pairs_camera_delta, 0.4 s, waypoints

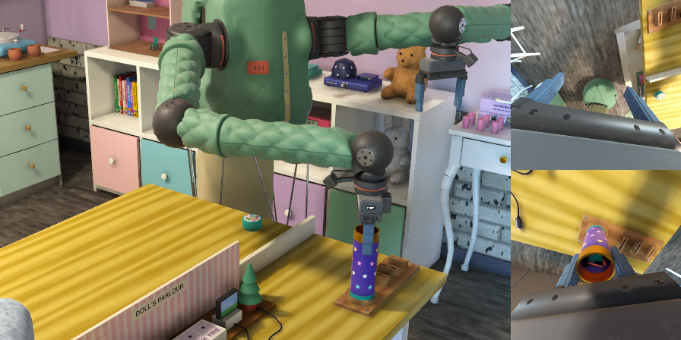R 239 156 1628, 0 93 36, 8 -36 93, 53. L 471 -169 1946, -1 93 36, -92 13 -37, 110. Base. Camera 873, 1 -93 -36

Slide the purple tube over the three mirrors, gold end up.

R: position x=-1 y=+14 z=+6 grip=-1 | L: position x=+0 y=+0 z=+0 rotation rx=+0.0 ry=+0.0 rz=-0.1 | base forward=+0 left=+0 turn_left=+0.0
